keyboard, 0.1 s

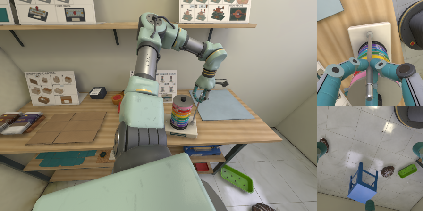R 393 326 -508, 1 100 0, 15 0 99, 140, tips 0 -79 146, 67 39 146, -68 39 147. L 237 373 481, 0 100 0, 23 0 -97, 4, tips 0 8 146, 7 -7 146, -11 -2 146. Base. Head 74 41. Camera 646, 0 66 76, 100 0 0

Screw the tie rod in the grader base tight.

R> x1 L> w1 e11 z8 middle 1 -1 1
